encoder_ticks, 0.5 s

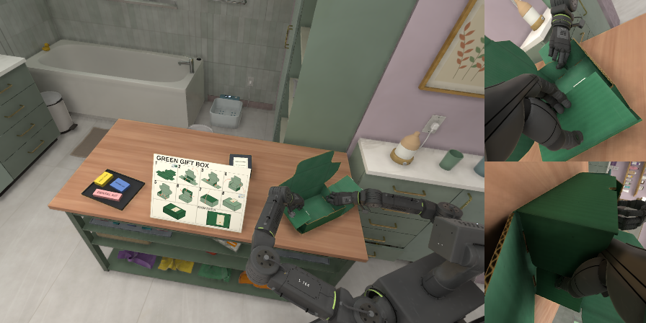R joints 66 56 -77 112 56 -27 -47, 577 -122 46, 82 4 -57, -6 100 -1, 0, tips 12 36 104, 17 46 105, 6 45 105, -9 36 47, -18 35 42. L joints 98 47 -97 92 123 -56 -44, 537 121 105, 2 -9 -100, -18 98 -9, 36, tips 13 -15 105, 18 -63 105, 3 -64 105, -10 -64 102, -23 -65 92. Torso joints 610. Base. Camera 10 671 1074, 64 -32 -70, -38 -92 8
2796,2680,1173,3320,2685,1742,1517,0,12,36,104,17,46,105,6,45,105,-9,36,47,-18,35,42,3160,2588,948,3098,3446,1416,1547,36,13,-15,105,18,-63,105,3,-64,105,-10,-64,102,-23,-65,92,610,0,0,2048

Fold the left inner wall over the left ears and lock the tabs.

2793,2688,1171,3320,2688,1753,1510,0,16,68,84,16,29,97,4,31,96,-9,35,47,-18,35,42,3052,2699,1033,3166,3533,1531,1420,53,13,-6,105,18,-71,105,3,-72,105,-10,-73,102,-23,-75,92,610,0,0,2048
